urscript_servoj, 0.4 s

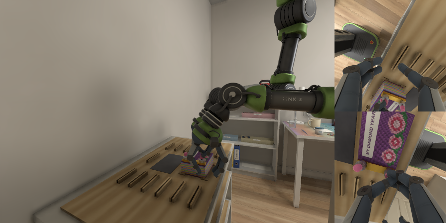R joints -51 6 90 -21 -61 -147, 410 133 109, 0 0 -100, -93 -38 0, 0, tips 0 6 138, 12 1 144, -12 1 143. L joints 7 -26 120 -12 -56 -160, 357 274 117, 0 0 -100, 92 39 0, 34, tips 0 26 146, 12 -25 147, -12 -25 147. Torso joints 764. Base. Camera 242 731 357, 48 -87 -11, -88 -48 -3
servoj([-0.8889, 0.1047, 1.5623, -0.3609, -1.0623, -2.5603]) # right
rq_move(255) # right
set_thumb([0.000, 0.006, 0.138]) # right
set_index([0.012, 0.001, 0.144]) # right
set_middle([-0.012, 0.001, 0.143]) # right
servoj([0.1219, -0.4514, 2.0989, -0.2130, -0.9803, -2.8011]) # left
rq_move(187) # left
set_thumb([0.000, 0.026, 0.146]) # left
set_index([0.012, -0.025, 0.147]) # left
set_middle([-0.012, -0.025, 0.147]) # left
set_torso([0.764])
set_base([0.000, 0.000, 0.0000])

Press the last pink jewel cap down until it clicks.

servoj([-0.8946, 0.0937, 1.6022, -0.3610, -1.0910, -2.5653]) # right
set_thumb([0.000, 0.022, 0.127]) # right
set_index([0.012, -0.020, 0.132]) # right
set_middle([-0.012, -0.018, 0.133]) # right
servoj([0.1218, -0.4534, 2.1004, -0.2132, -0.9796, -2.8007]) # left
rq_move(186) # left
set_base([0.000, 0.000, 0.0001])
